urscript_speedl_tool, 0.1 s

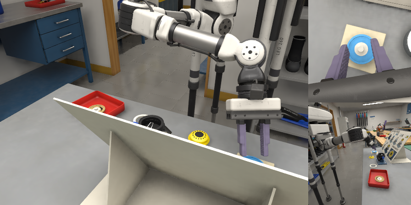R 220 401 418, -1 83 -56, -100 1 2, 38. Camera 462, -1 53 85, 100 3 0

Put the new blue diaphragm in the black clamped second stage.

speedl(in_tool([-0.016, -0.003, 0.038, 0.00, 0.00, 0.00]), a=5)
rq_move(168)
